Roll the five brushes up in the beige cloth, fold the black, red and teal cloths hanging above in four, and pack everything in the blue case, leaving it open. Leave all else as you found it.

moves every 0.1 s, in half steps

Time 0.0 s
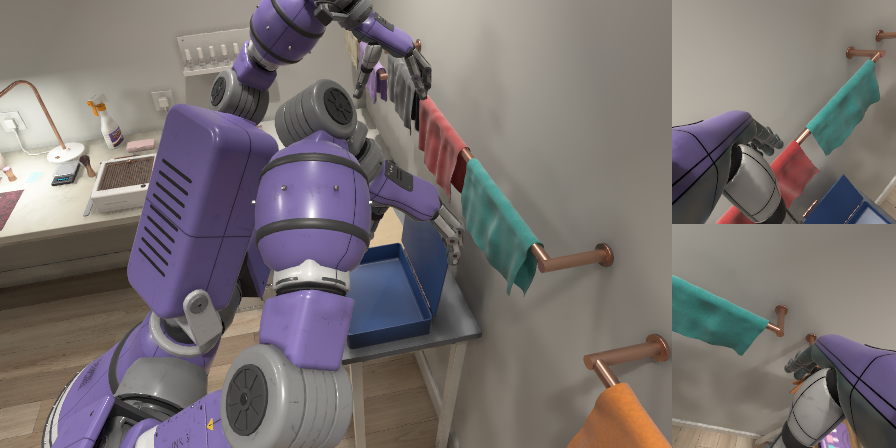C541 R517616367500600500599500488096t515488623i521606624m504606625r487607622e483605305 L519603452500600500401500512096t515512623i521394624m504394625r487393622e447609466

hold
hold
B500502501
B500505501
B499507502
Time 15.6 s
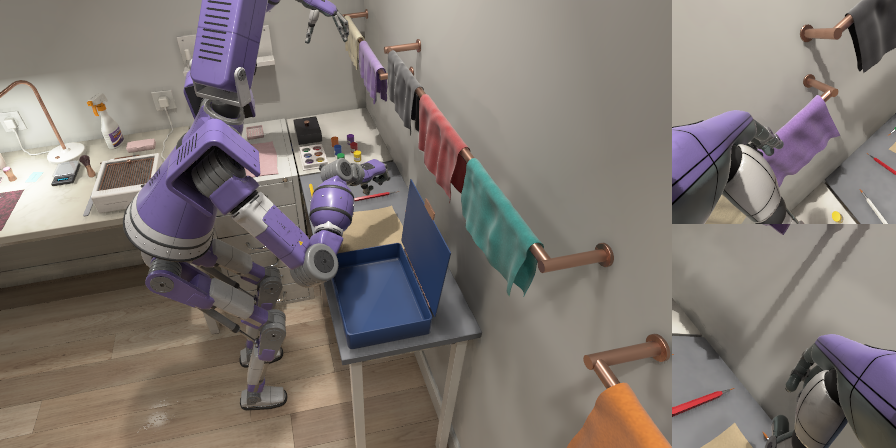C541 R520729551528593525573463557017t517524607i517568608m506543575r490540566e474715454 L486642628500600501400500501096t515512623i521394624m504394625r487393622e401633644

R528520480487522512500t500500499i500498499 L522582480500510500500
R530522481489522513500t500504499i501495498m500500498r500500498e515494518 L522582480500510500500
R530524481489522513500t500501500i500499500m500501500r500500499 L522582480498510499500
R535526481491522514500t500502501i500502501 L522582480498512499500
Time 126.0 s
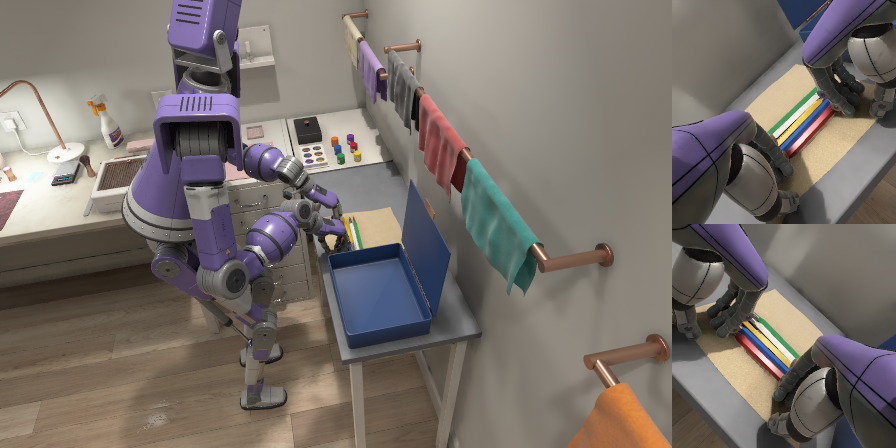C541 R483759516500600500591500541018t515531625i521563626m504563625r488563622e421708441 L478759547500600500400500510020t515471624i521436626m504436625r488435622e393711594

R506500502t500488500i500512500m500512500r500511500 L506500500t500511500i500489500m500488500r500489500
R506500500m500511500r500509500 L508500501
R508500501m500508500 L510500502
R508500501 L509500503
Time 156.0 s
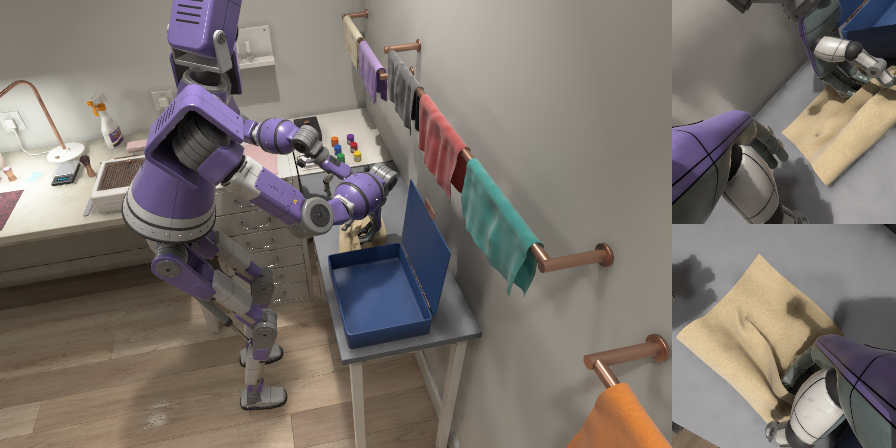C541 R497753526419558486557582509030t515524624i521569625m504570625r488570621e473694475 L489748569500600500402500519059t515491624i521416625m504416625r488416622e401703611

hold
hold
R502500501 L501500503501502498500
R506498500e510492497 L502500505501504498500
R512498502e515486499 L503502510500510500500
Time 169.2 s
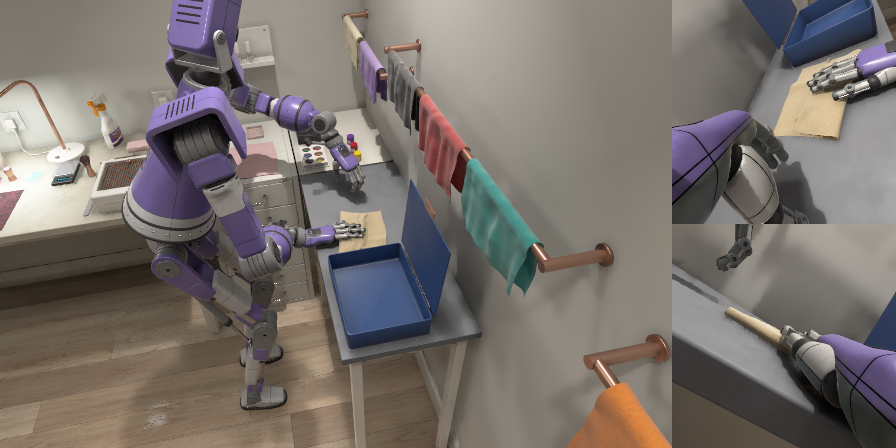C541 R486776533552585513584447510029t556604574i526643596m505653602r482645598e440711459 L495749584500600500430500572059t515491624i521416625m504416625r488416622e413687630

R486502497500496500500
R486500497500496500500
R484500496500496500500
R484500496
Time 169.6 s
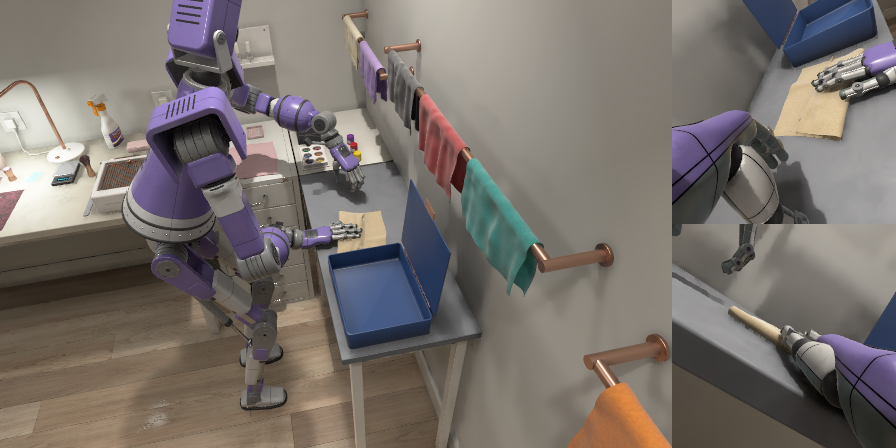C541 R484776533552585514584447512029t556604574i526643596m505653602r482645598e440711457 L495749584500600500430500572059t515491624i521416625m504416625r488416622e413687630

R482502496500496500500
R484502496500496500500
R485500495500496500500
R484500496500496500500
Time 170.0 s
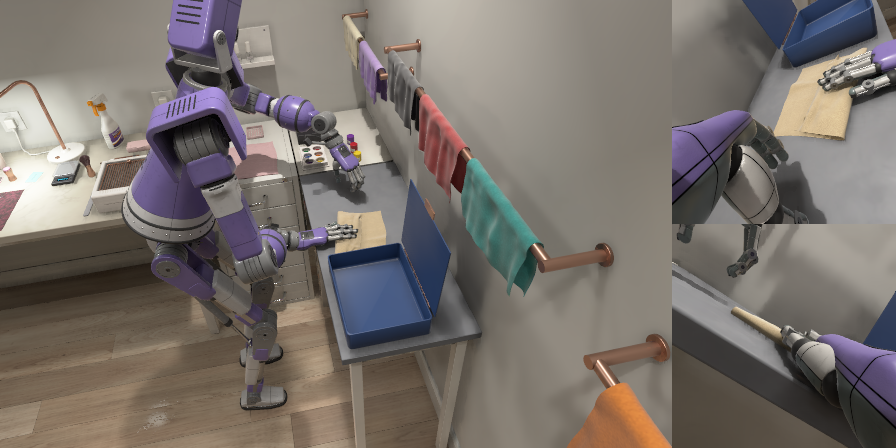C541 R480776532551584515583447515030t556604574i526643596m505653602r483645597e438711455 L495749584500600500430500572059t515491624i521416625m504416625r488416622e413687630

R484500496
R486500497500496500500
R489500496
R492500497
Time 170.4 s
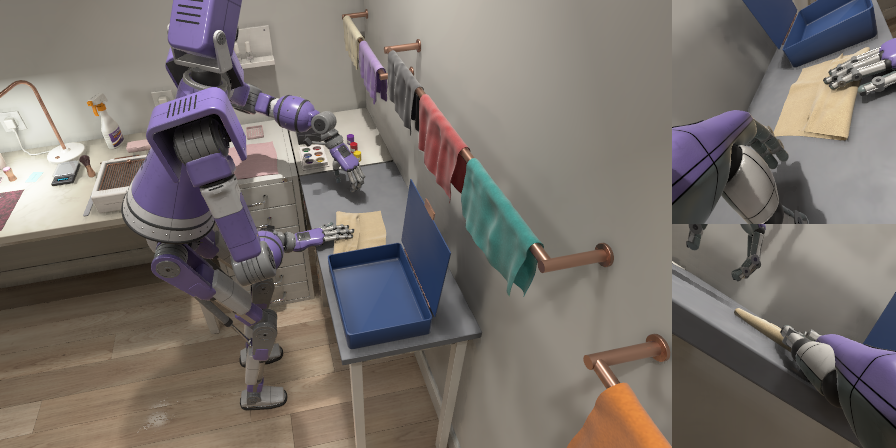C541 R477776531551584517583447517030t556604574i526643596m505653602r483645597e437711454 L495749584500600500430500572059t515491624i521416625m504416625r488416622e413687630

hold
hold
hold
R498500499499500502500
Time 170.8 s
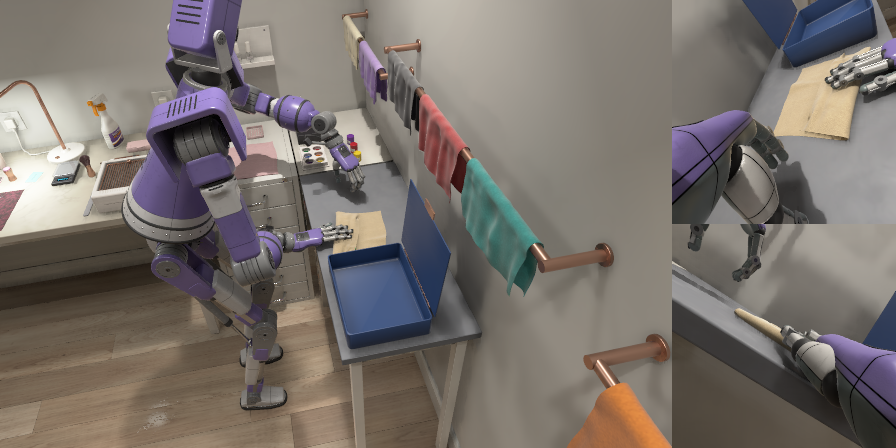C541 R477776531551584517583447517030t556604574i526643596m505653602r483645597e437711454 L495749584500600500430500572059t515491624i521416625m504416625r488416622e413687630

R496500501
R491500501497502501500e503500503
R489500500r499499501
R489500500499502502500
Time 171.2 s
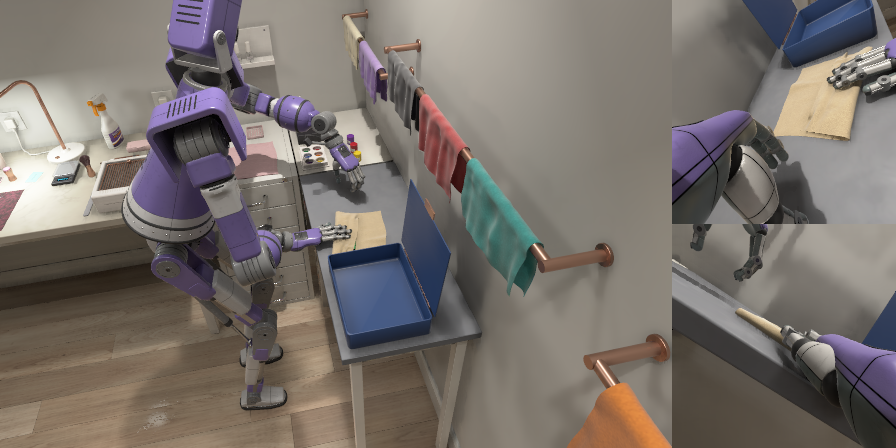C541 R475776531550585515583447517030t556604574i526643596m505653602r482645597e437711454 L495749584500600500430500572059t515491624i521416625m504416625r488416622e413687630

R485500501499504504500
R485500501r501500500
R485500501497502501500
R485500501497502501500
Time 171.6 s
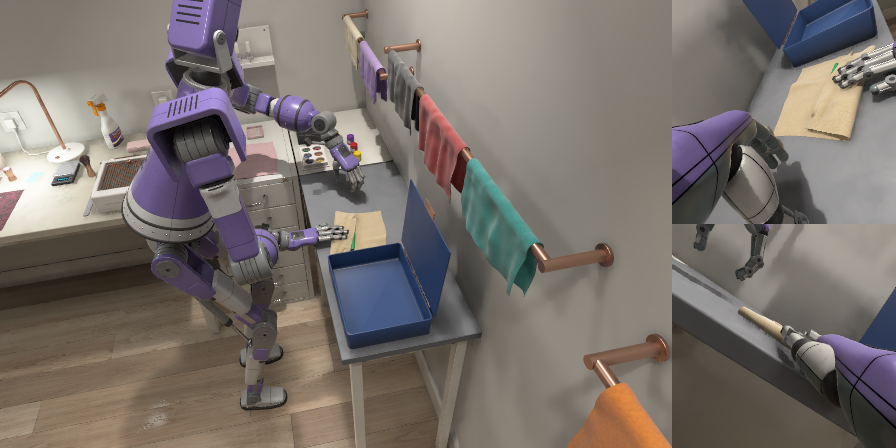C541 R473776531549586514585449515030t556604574i526643596m505653602r482645597e436711455 L495749584500600500430500572059t515491624i521416625m504416625r488416622e413687630

R480498501
R480498501499502502500
R480500501499502502500r500499501
R481500500
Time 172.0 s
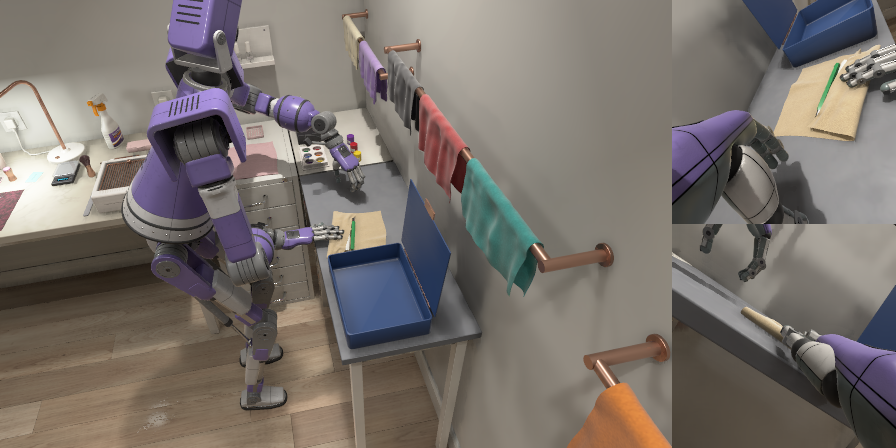C541 R469775531549587512585450515030t556604574i526643596m505654602r483645598e433712455 L495749584500600500430500572059t515491624i521416625m504416625r488416622e413687630

R481500500m499500500
R481500500499502502500
R481500500
R481500500497502501500r499500500
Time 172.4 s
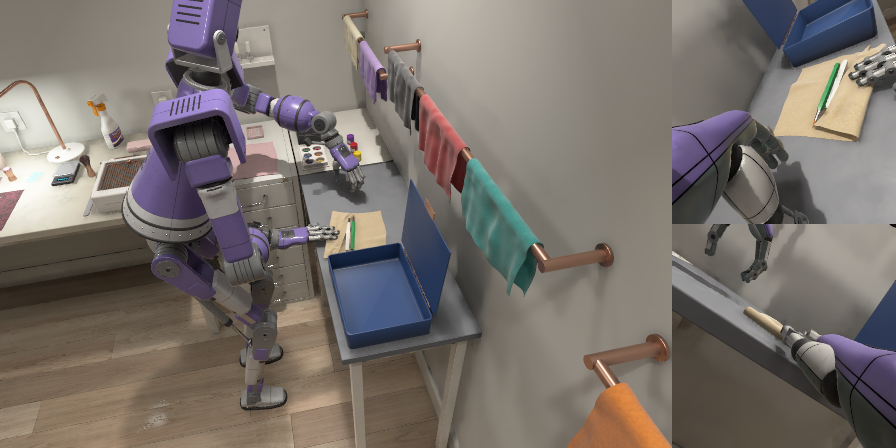C541 R465775531548587511586451514030t556604574i526643596m504654602r483645597e431712455 L495749584500600500430500572059t515491624i521416625m504416625r488416622e413687630

R481500500
R482500502
R483500500499502502500
R487500500
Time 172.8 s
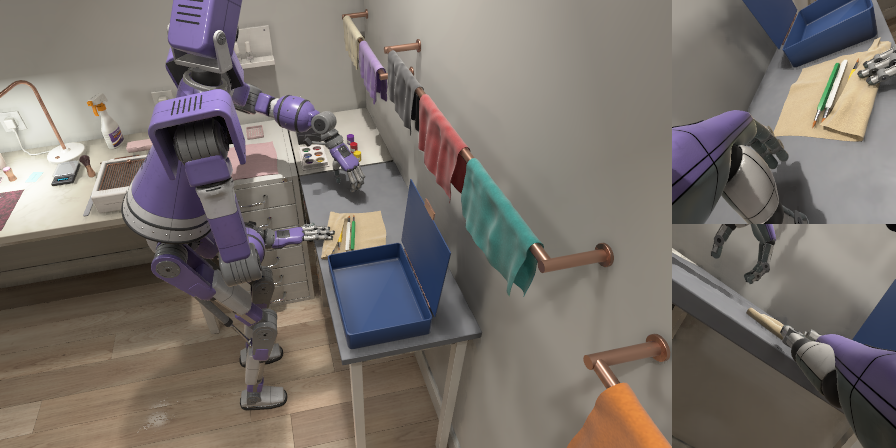C541 R461775531548587510586451514030t556604574i526643596m504654602r482645597e428713456 L495749584500600500430500572059t515491624i521416625m504416625r488416622e413687630

R491500501
hold
hold
hold
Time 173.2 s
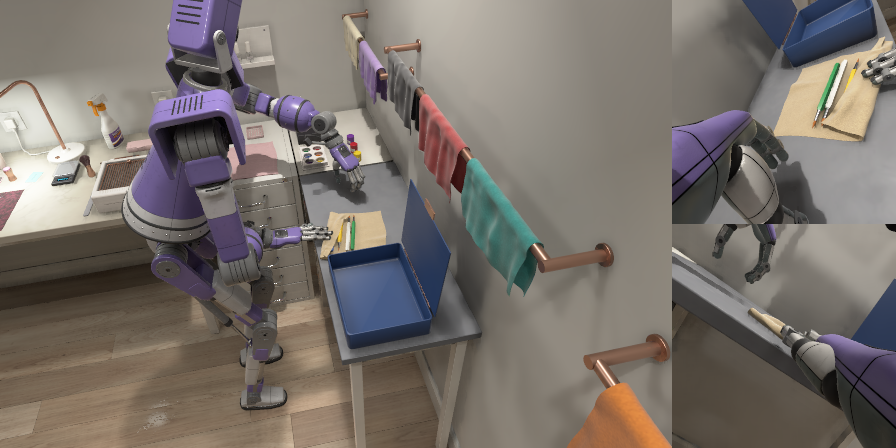C541 R460775531548587509586452514030t556604574i526643596m504654602r482645597e428713456 L495749584500600500430500572059t515491624i521416625m504416625r488416622e413687630

R500498500
R501494498
R501492498e508498496
R501488498
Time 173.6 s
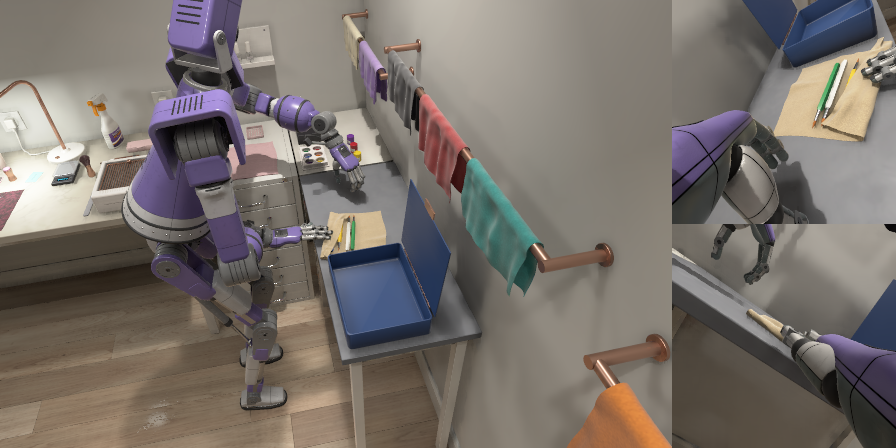C541 R460774531547588509586452514030t556604574i526643596m504654602r482645597e428713455 L495749584500600500430500572059t515491624i521416625m504416625r488416622e413687630

R501488496500502500500
R502490490
R500494483498506499500
R499496478498510499500
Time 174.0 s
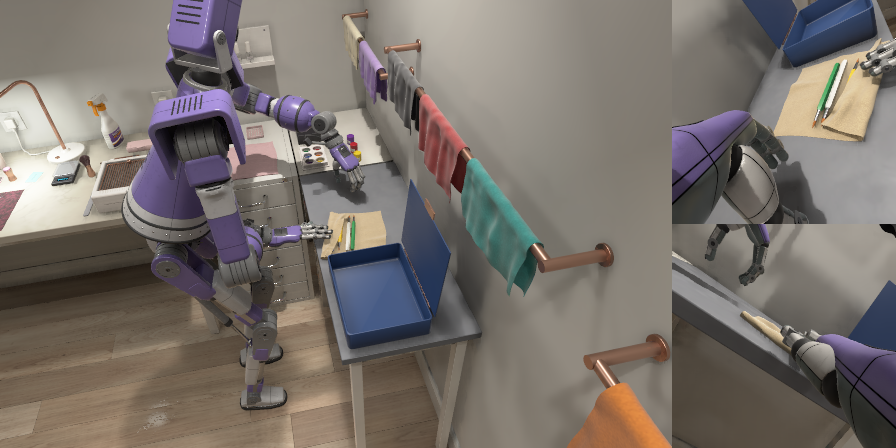C541 R460772530547588509587452513030t556604574i526643596m504654602r482645597e428712454 L495749584500600500430500572059t515491624i521416625m504416625r488416622e413687630

R498498476498512499500
R497500473500512500500
R499502474498512499500
R500502477498510499500
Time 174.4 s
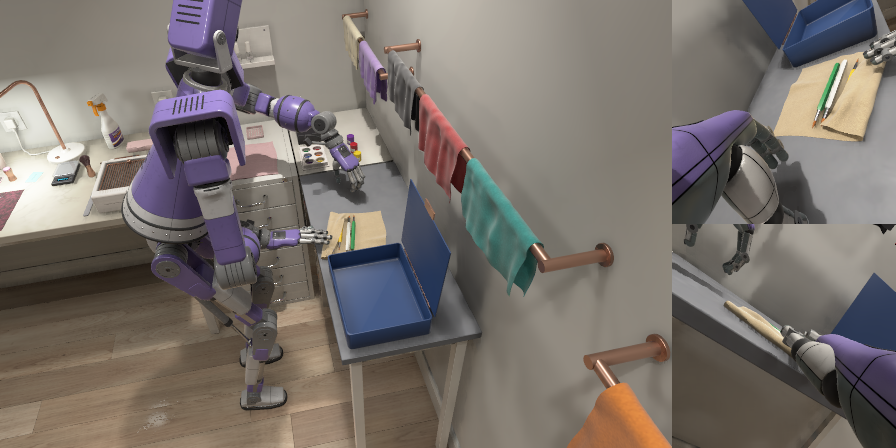C541 R459772524548587504587452505030t556604574i526643596m504654602r482645597e426712452 L495749584500600500430500572059t515491624i521416625m504416625r488416622e413687630

R500506483498508499500
R500508489
R499510496500502500500
R501510496
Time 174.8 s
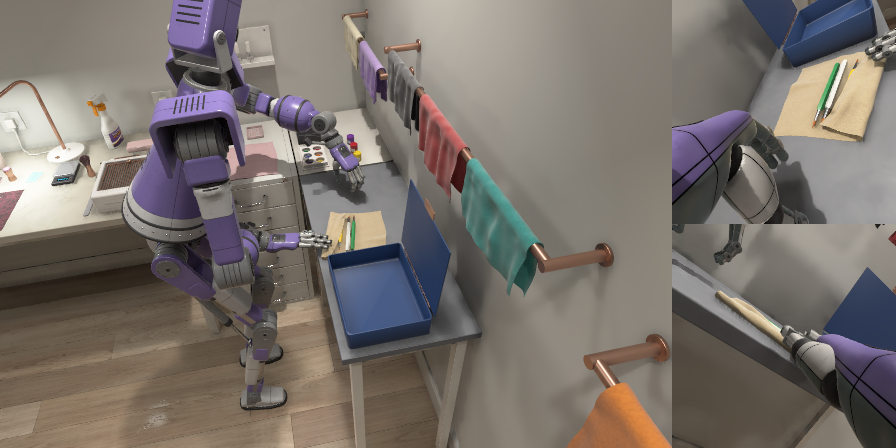C541 R459773521549587501587451502030t556604574i526643596m504654602r482645597e425712452 L495749584500600500430500572059t515491624i521416625m504416625r488416622e413687630

R503510499
R506508500
R511506500
R513504498
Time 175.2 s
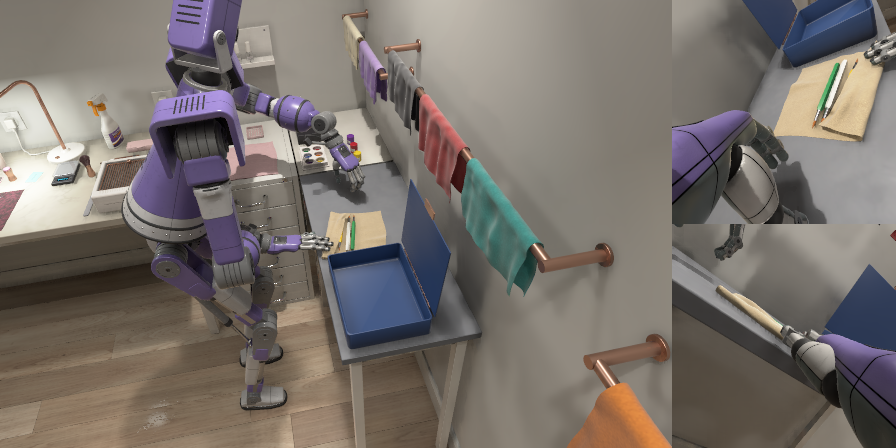C541 R461775521549587501587451502030t556604574i526643596m504654602r482645597e425712453 L495749584500600500430500572059t515491624i521416625m504416625r488416622e413687630

R515502499e515498501
R516500502i500500501
R516500502m501499501
R517502500501500498500
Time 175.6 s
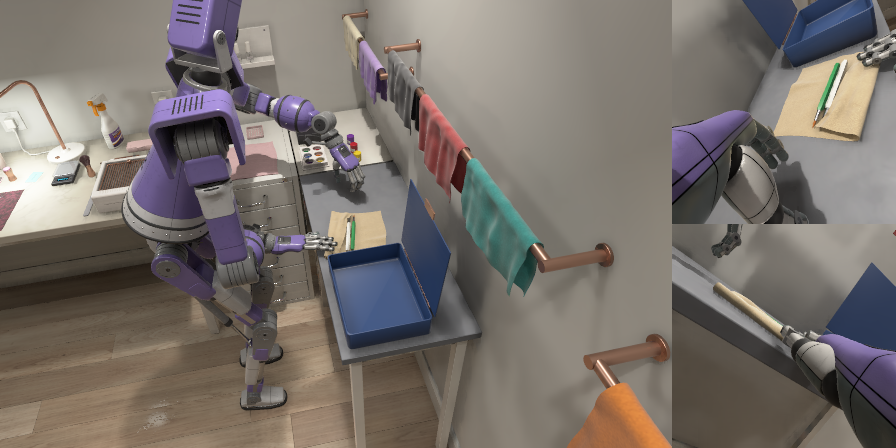C541 R464775521549587501587451502030t556604574i526644596m504654602r482645597e428712453 L495749584500600500430500572059t515491624i521416625m504416625r488416622e413686630

R517502500
R517500500
R517500500
R515500499
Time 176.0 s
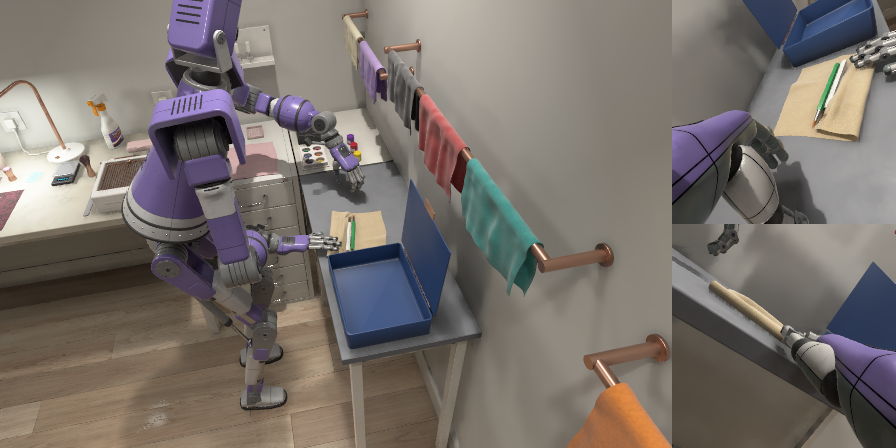C541 R467775521550587502587450502030t556604574i526644597m505653602r482645597e429712453 L495749584500600500430500572059t515491624i521416625m504416625r488416622e412687630

R517500500
R516500502
R513502500
R508502501
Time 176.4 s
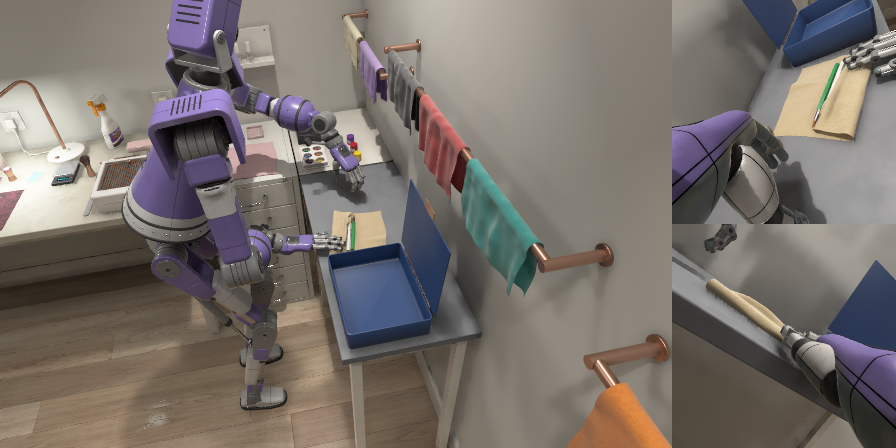C541 R470775521550587501587450502030t556604574i526644596m505653602r482645597e430712453 L495749584500600500430500572059t515491624i521416625m504416625r488416622e412687630

Ri501499501
hold
hold
Ri500498501
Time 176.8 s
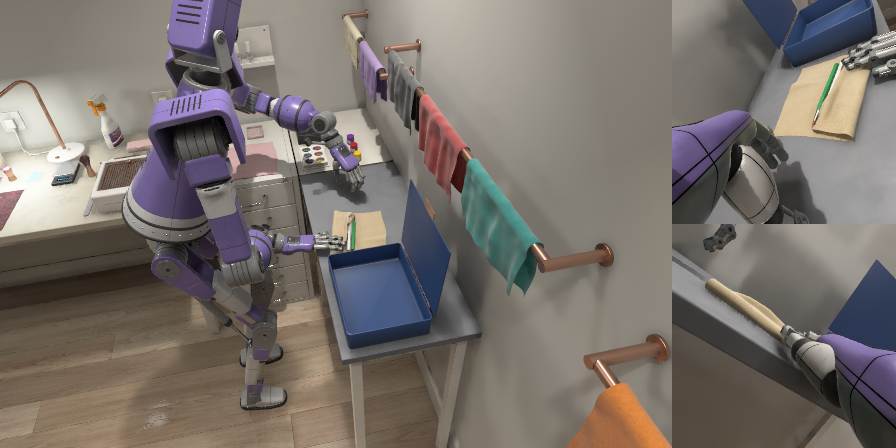C541 R471776521550587501587450502030t556604574i527644596m505653602r482645597e431712453 L495749584500600500430500572059t515491624i521416625m504416625r488416622e412687630

hold
hold
hold
Ri500499502
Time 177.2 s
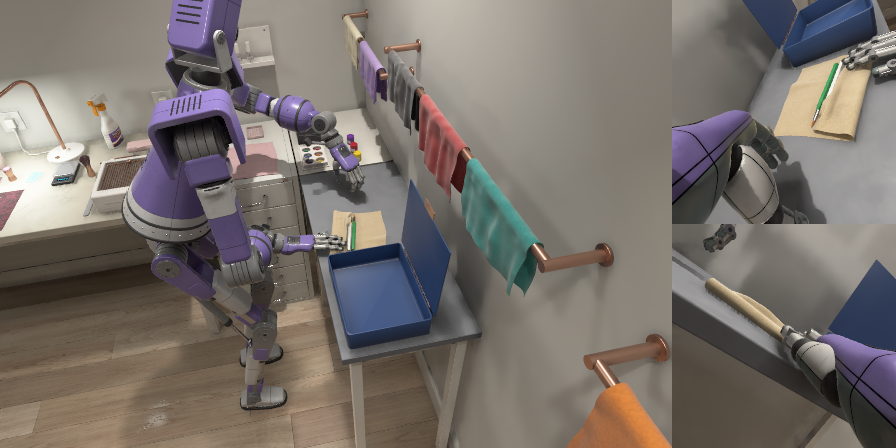C541 R471776521550587502587450502029t556604574i527643596m505653602r482645597e431712453 L495749584500600500430500572059t515491624i521416625m504416625r488416622e412686630

R500500500
R500496500
R498492499
R498488499
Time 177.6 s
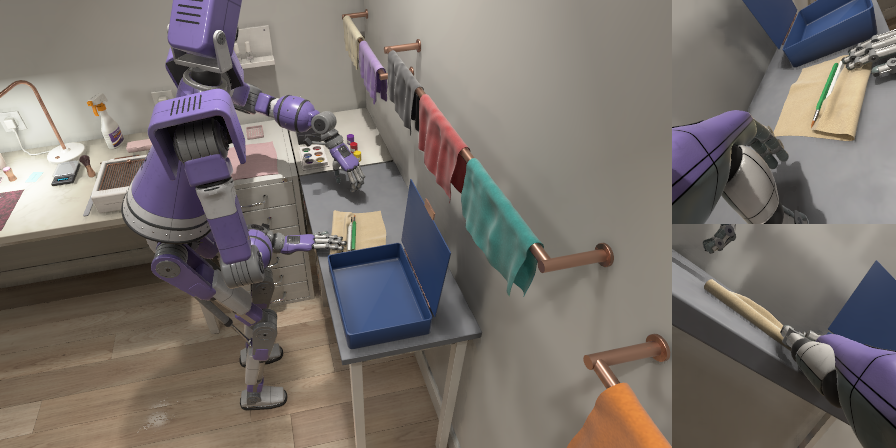C541 R471775521550587501587450502029t556604574i527642598m505653602r482645597e431712453 L495749584500600500430500572059t515491624i521416625m504416625r488416622e412687630

R498482499i500501499
R498476499
R497474501
R498472499e510496491
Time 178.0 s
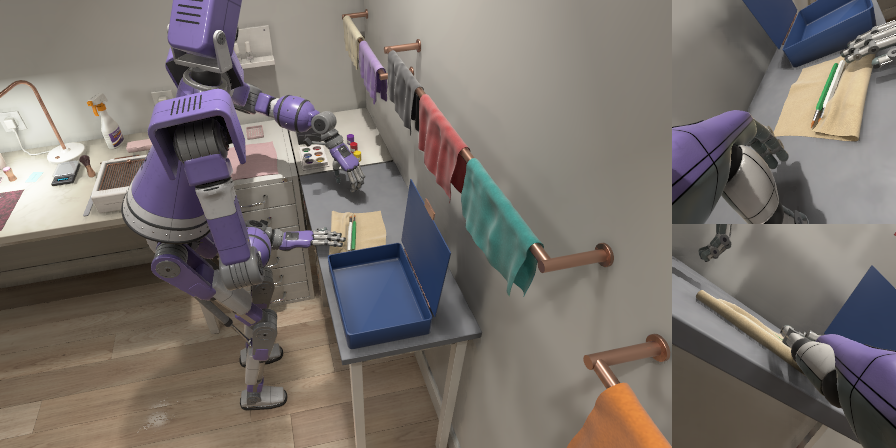C541 R470771521549587501587451502029t556604574i527643597m505653602r482645597e430711451 L495749584500600500430500572059t515491624i521416625m504416625r488416622e412686630

R503470499499498502500
R511466498498496506500
R522466499497494508500
R530464498498492512500
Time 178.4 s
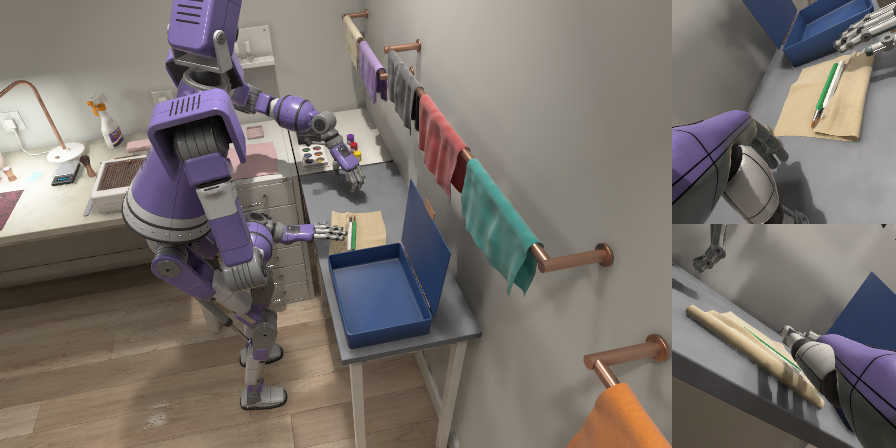C541 R472764521546589502588454505030t556604574i527643597m505653602r482645597e434709447 L495749584500600500430500572059t515491624i521416625m504416625r488416622e413687630

R535464498499490515500
R538462495499490515500
R540462495497490514500
R541460498498490516500
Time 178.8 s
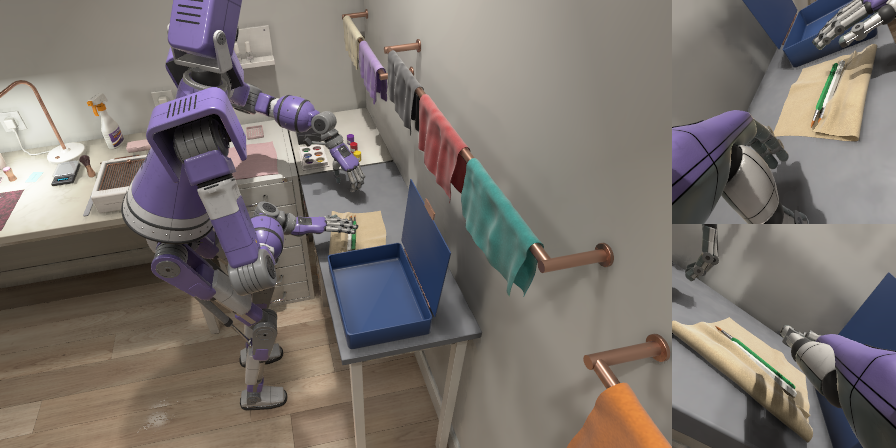C541 R478757520538592503592462511030t556604574i527643597m505653602r482645597e440705441 L495749584500600500430500572059t515491624i521416625m504416625r488416622e413687630

R541460498498490516500e546472478
R539460497498490516500
R540460495496490516500
R538462495496490516500
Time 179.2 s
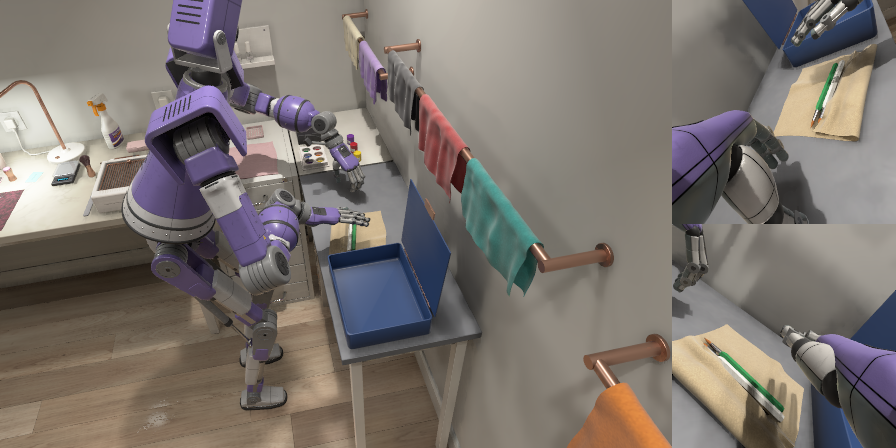C541 R487748519525597504595474519030t556604574i527643597m505653602r482645597e449699437 L495749584500600500430500572059t515491624i521416625m504416625r488416622e413687630

R538464490496490516500
R538466484498488516500
R535468474496488516500
R534470465496490516500
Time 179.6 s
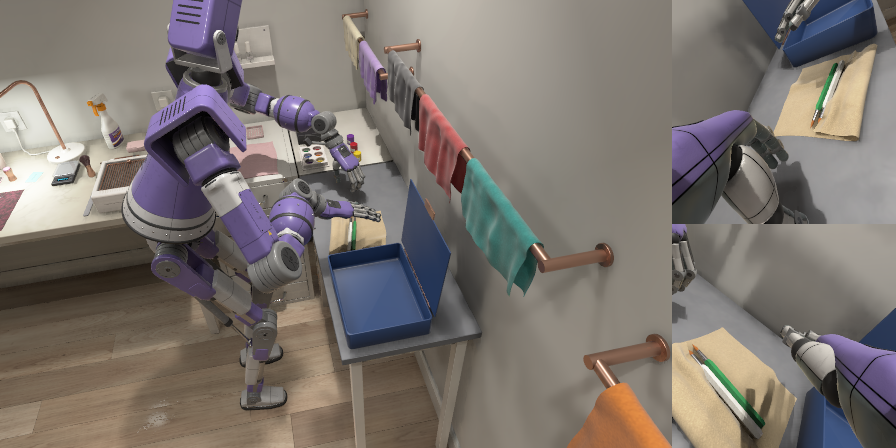C541 R494742516514599503595485527030t556604574i527643597m505653602r482645597e456692432 L495749584500600500430500572059t515491624i521416625m504416625r488416622e413687630

R533472461495490515500
R532472458495490515500e526446463
R532472458495490515500e523444466
R532474458495490515500
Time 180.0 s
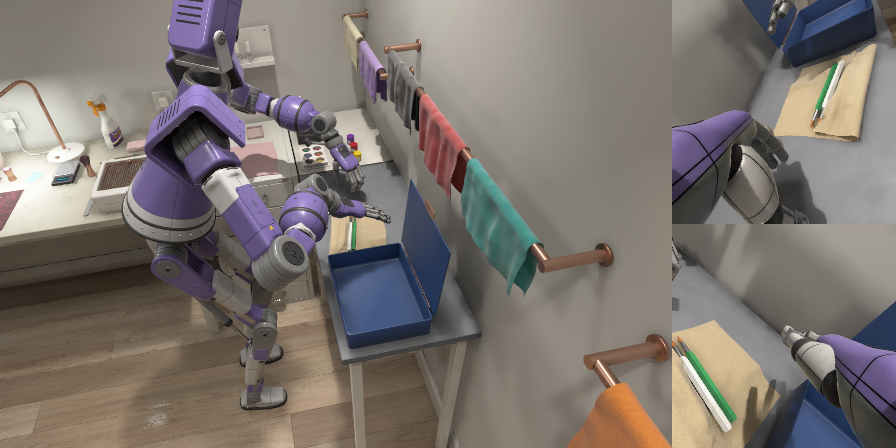C541 R500736508503600500594497534030t556604574i527643597m505653602r482645597e461682425 L495749584500600500430500572059t515491624i521416625m504416625r488416622e412687630

R532474458495490515500
R526478465495492513500
R522480470497494509500
R516486478499494508500
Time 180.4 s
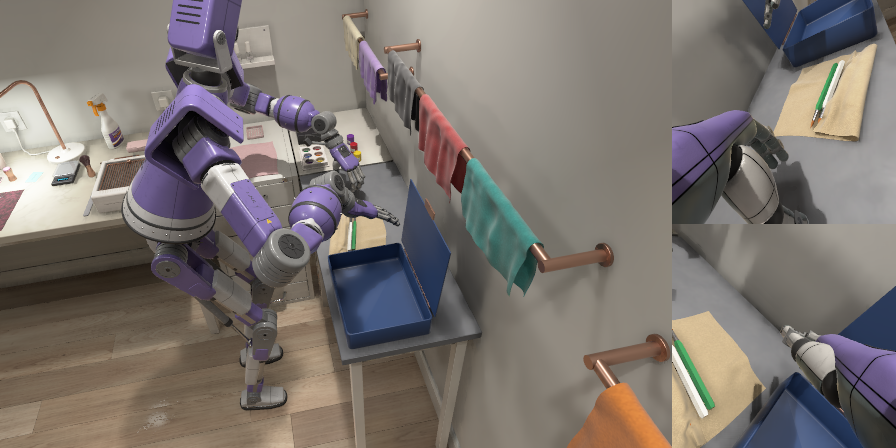C541 R505731500495600497592506540030t556604574i527643597m505653602r482645597e462673420 L495749584500600500430500572059t515491624i521416625m504416625r488416622e412687630

R511492487
R505496493499498502500
hold
hold
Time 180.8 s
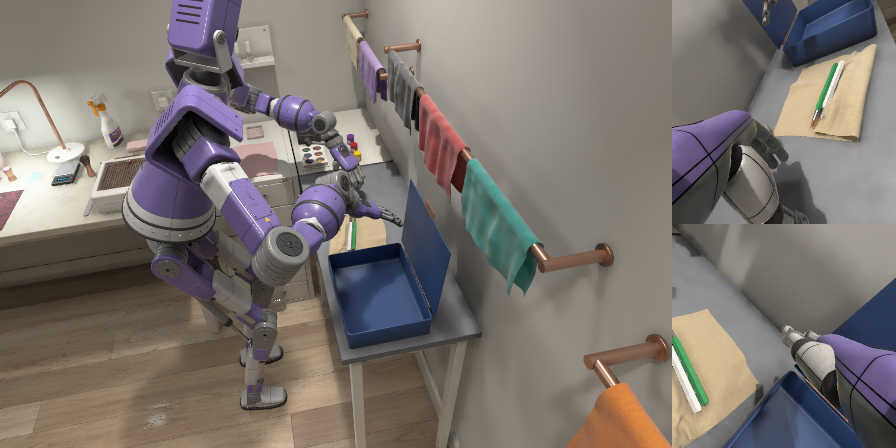C541 R506730498492600496591508542030t556604574i527643597m505653602r482645597e462671419 L495749584500600500430500572059t515491624i521416625m504416625r488416622e412687630

hold
Rt504498501i499498502
Rt519480512i498492509m499494506r501497503
Rt521451531i496477520m499479516r502490510
Rt497425543i495468523m499465520r504474519
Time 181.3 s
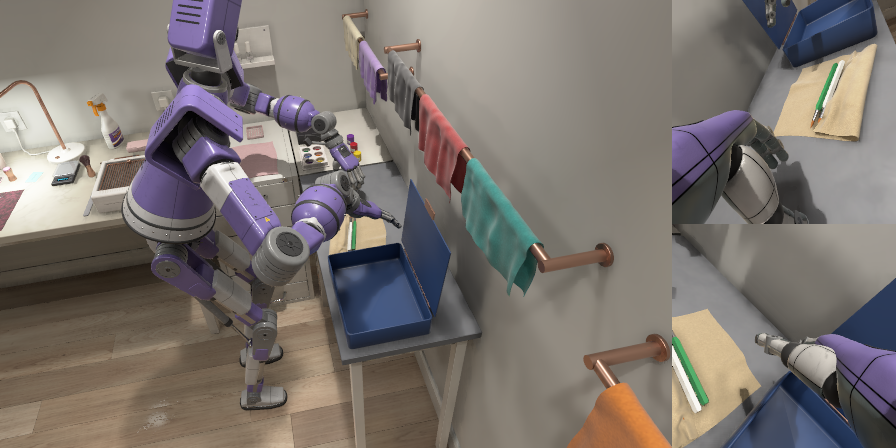C541 R506730498492600496591508542046t577571596i524627613m504638615r483638605e462671419 L495749584500600500430500572059t515491624i521416625m504416625r488416622e413687630

Rt453412538i497478515m500465515r504471519
Rt444433519i499490505m500481506r503480511
Rt458464503i499493503m500490502r502488505
Rt482486497m500494500r501493502
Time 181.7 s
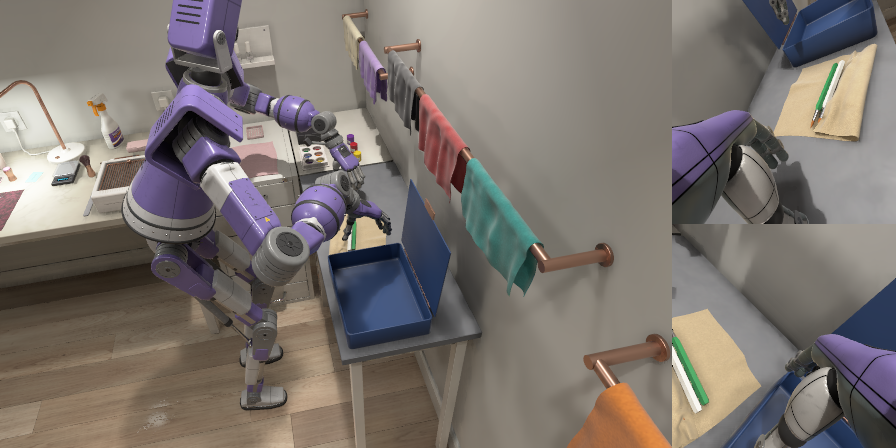C541 R506730498492600497591508542096t520493625i521607624m504609625r487610621e462671419 L495749584500600500430500572059t515491624i521416625m504416625r488416622e413687630

Rt492497499i500498501r500495501
Rt497506500i500494501m500492500r500492501 L501500498500498500500t500505500i500494500m500494500r500494500
Rt498513500i500488501m500488500r500488501 L501500492500496500500t500511500i500489500m500489500r500489500
Rt499511500i500488501m500487501r500487500 L500498481500492500500t500511500i500489500m500489500r500489500
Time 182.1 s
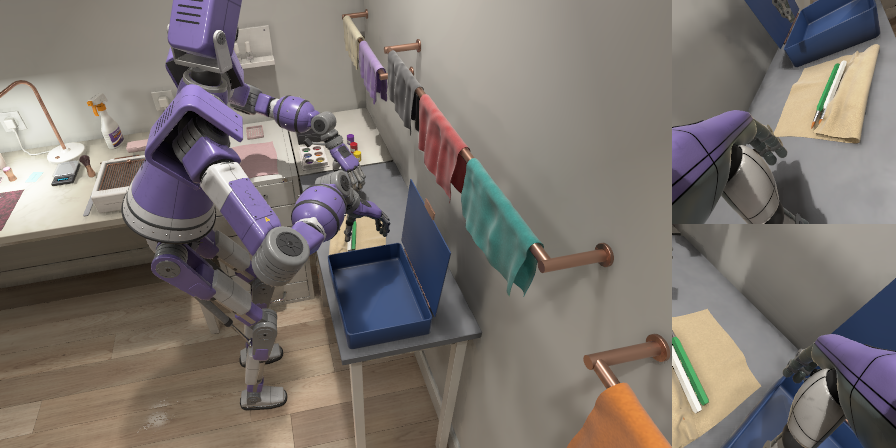C541 R506730498492600496591508542081t515501625i521596625m504597625r488598622e462671419 L495749583500600501429500570075t515498624i521408625m504408625r488407622e412687630

Rt500510500i500488500m500488500r500489500 L498498470500486500500
Rt500511500i500488500m500488500r500489500 L498496459500480500500
Rt500512500i500489500m500488500r500488500 L499496451500476500500
Rt500511500i500489500m500488500r500488500 L498496446500476500500
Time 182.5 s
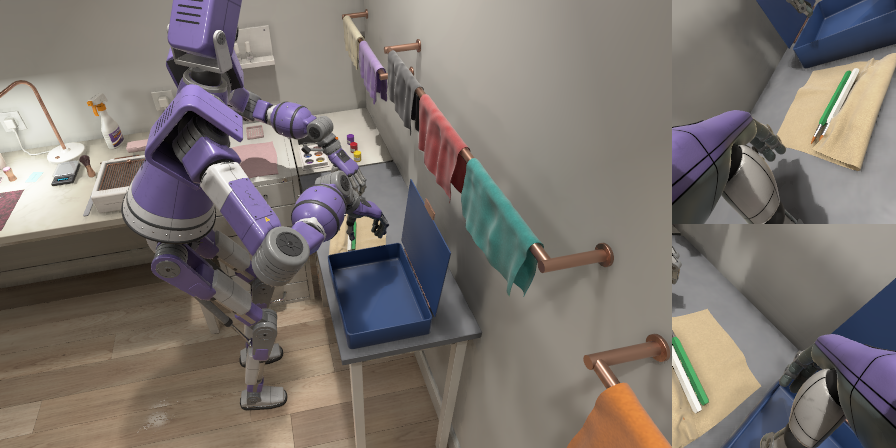C541 R506730498492600496591508542056t515512625i521583626m504584625r488585622e462671419 L494748575500600500421500561084t515503624i521404625m504404625r488403622e411691626

Rt500501500i500499500m500499500r500493500 L499496444500474500500
Rt500506499i500496499m500499499r500494500 L499496442500474500500
Rt500502500i500496500m500496500 L499494442500474500500
Rt500503500m500495500 L497496444500474500500
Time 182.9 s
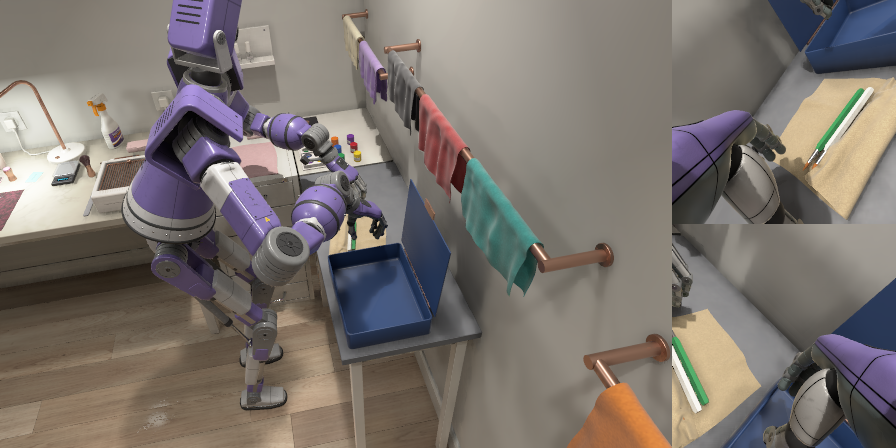C541 R506730498492600496591508542042t515519624i521575625m504577625r488575622e462671419 L494747563500600500410500544084t515503624i521404625m504404625r488403622e411700616

Rt500499500i500501500m500499500 L498496446501474498500
Rt500506499i500497499m500500499 L498498446501476498500
Rt500501500i500499500m500499500 L497498448500478500500
Rt500499500 L496502452500482500500
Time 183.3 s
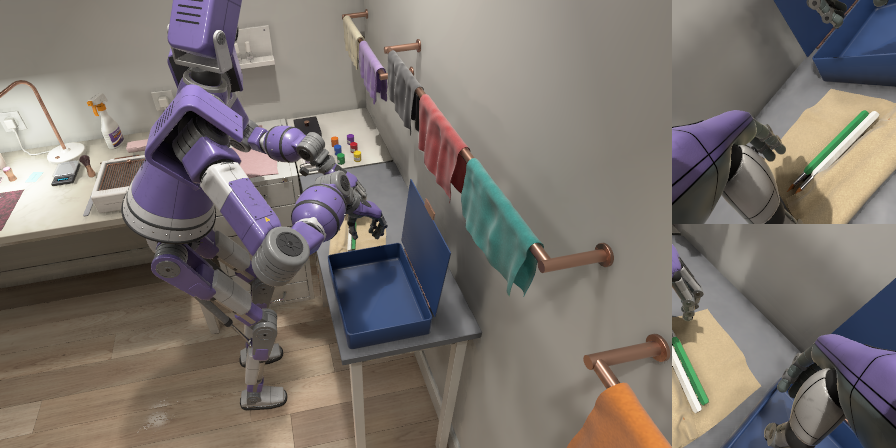C541 R506730498492600496591508542038t515521624i521574625m504575625r488575622e462671419 L494747552500600500404500528084t515503624i521404625m504404625r488403622e410707604

L495506454500486500500
Rm500499500 L497510456502488501500
L498510459502488501500e504514459
L496510458500490500500
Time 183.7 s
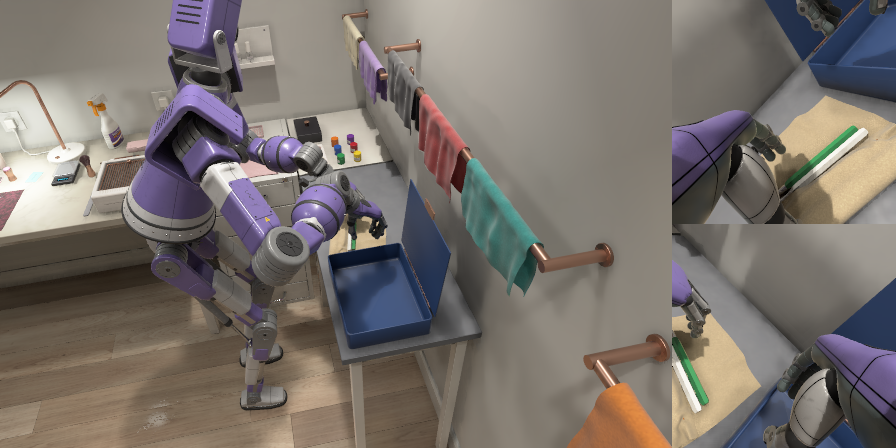C541 R506730498492600496591508542040t515519624i521574625m504574625r488575622e462671419 L493749543500600500402500519084t515503624i521404625m504404625r488403622e410711594

L496510458500490500500
L496510458500490500500
L496510458500490500500
L495510460500490500500
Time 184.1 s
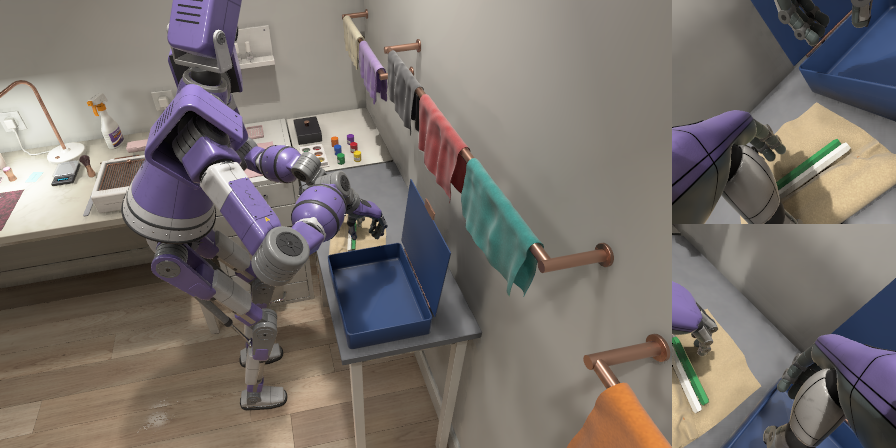C541 R506730498492600496591508542040t515519624i521574625m504574625r488575622e462671419 L492751535500600500401500512084t515503624i521404625m504404625r488403622e410714586

L496510463500490500500e503506467
L498510465501490498500e509504480
L498512471501492498500e512502490
L499514480e507502492
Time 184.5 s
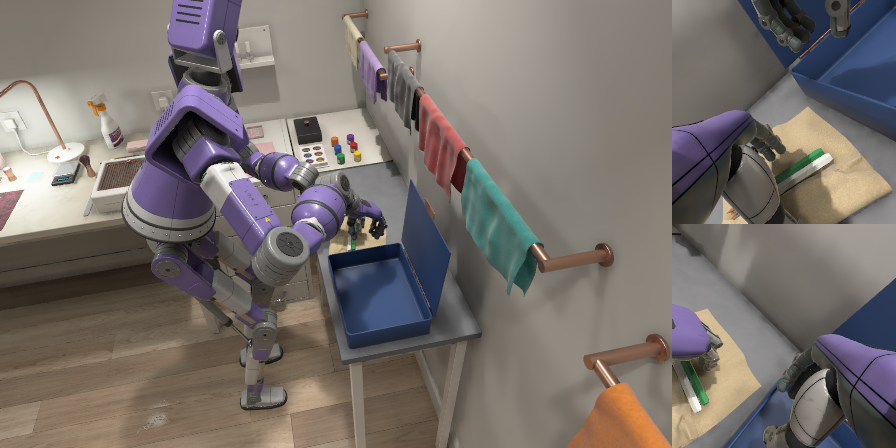C541 R506730498492600496591508542040t515519624i521574625m504574625r488575622e462671419 L491753528500600501400500505084t515503624i521404625m504404625r488403622e411714581

L498514489500498500500e503500492
L500516494
L499516497
L500516500
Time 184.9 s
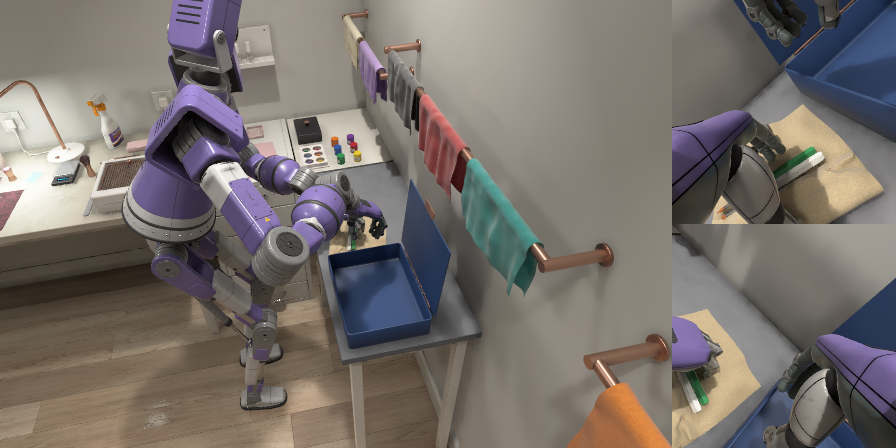C541 R506730498492600497591508542040t515519624i521574625m504574625r488575622e462671419 L491756527500600501400500505084t515503624i521404625m504404625r488403622e411715580

L499516502
L499516502
L500514500
L500510500
